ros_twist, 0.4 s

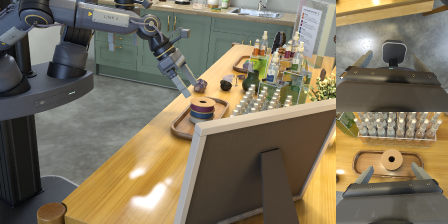R 708 77 1026, 60 23 -76, 36 -93 0, 109. L 439 75 1112, 0 0 -100, 0 -100 0, 110. Camera 1226 -838 1395, -50 77 -40, 82 57 6

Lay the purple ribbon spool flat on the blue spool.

right_twist: {linear: {x: -0.053, y: -0.020, z: 0.056}, angular: {x: 0.00, y: 0.00, z: 0.00}}
right_gripper: {position: 0.110}
left_twist: {linear: {x: 0.000, y: -0.001, z: 0.000}, angular: {x: 0.00, y: 0.00, z: 0.00}}
left_gripper: {position: 0.110}
